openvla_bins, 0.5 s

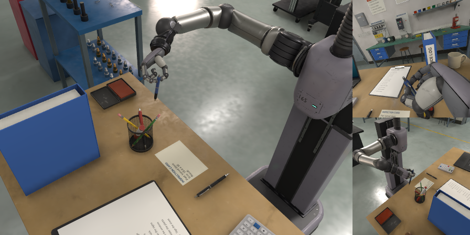R -53 -103 958, 36 91 -22, -91 29 -30, 1, tips 15 28 90, 16 46 92, 6 37 54, -8 35 48. Camera 844, 3 -70 -71

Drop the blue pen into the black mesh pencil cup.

102 141 85 90 152 112 0 127 128 128 128 127 127 128 128 127 128 129 127
